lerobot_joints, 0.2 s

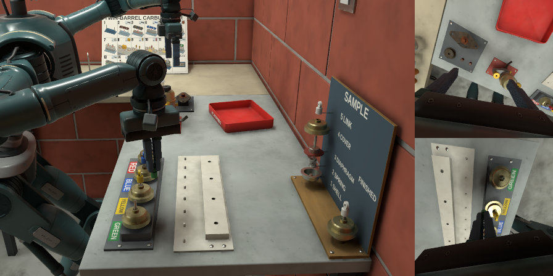R joints 96 102 -85 121 -85 99 -76, 294 -458 114, 1 1 -100, -100 -9 -2, 4. L joints 109 31 -91 92 -73 98 -118, 466 120 205, 0 0 -100, 0 -100 0, 110. Torso joints 338. Base. Camera 186 -1189 504, 27 87 -41, 96 -29 0
{"right_j1.pos": 96.0, "right_j2.pos": 102.1, "right_j3.pos": -85.5, "right_j4.pos": 120.5, "right_j5.pos": -85.5, "right_j6.pos": 98.6, "right_j7.pos": -76.4, "right_grip.pos": 4, "left_j1.pos": 109.0, "left_j2.pos": 31.2, "left_j3.pos": -90.7, "left_j4.pos": 92.2, "left_j5.pos": -73.2, "left_j6.pos": 98.4, "left_j7.pos": -117.8, "left_grip.pos": 100, "t1.pos": 338.2, "forward.pos": 0.0, "left.pos": 0.0, "turn_left.pos": 0.0}

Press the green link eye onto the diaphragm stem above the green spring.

{"right_j1.pos": 99.6, "right_j2.pos": 108.4, "right_j3.pos": -88.0, "right_j4.pos": 117.9, "right_j5.pos": -87.2, "right_j6.pos": 100.6, "right_j7.pos": -75.9, "right_grip.pos": 0, "left_j1.pos": 109.0, "left_j2.pos": 31.2, "left_j3.pos": -90.8, "left_j4.pos": 92.3, "left_j5.pos": -73.3, "left_j6.pos": 98.3, "left_j7.pos": -117.8, "left_grip.pos": 100, "t1.pos": 339.8, "forward.pos": 0.0, "left.pos": 0.1, "turn_left.pos": 0.0}
